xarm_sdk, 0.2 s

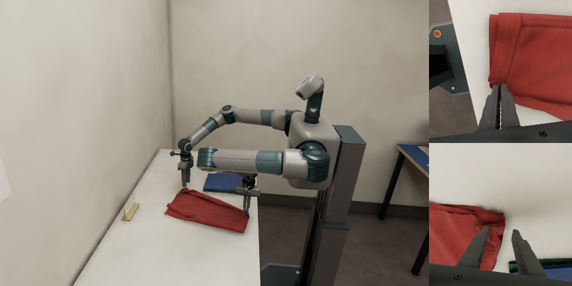R 682 -265 865, 0 1 -100, -24 -97 0, 45. L 307 -64 840, 1 0 -100, 100 -3 1, 4. Base. Camera 374 1262 1869, 8 -90 -42, -99 -10 3
right.set_servo_cartesian([681.6, -264.6, 865.4, -179.7, 0.2, -13.9])
right.set_gripper_position(299)
left.set_servo_cartesian([306.7, -64.0, 840.0, 179.5, -0.3, 88.2])
left.set_gripper_position(25)
base.move(0.0, 0.0, 0.0)

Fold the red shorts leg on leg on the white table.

right.set_servo_cartesian([682.7, -263.5, 854.4, -179.7, 0.3, -13.4])
right.set_gripper_position(287)
left.set_servo_cartesian([306.7, -64.0, 839.9, 179.6, -0.3, 88.1])
left.set_gripper_position(0)
base.move(0.0, -0.1, 0.0)
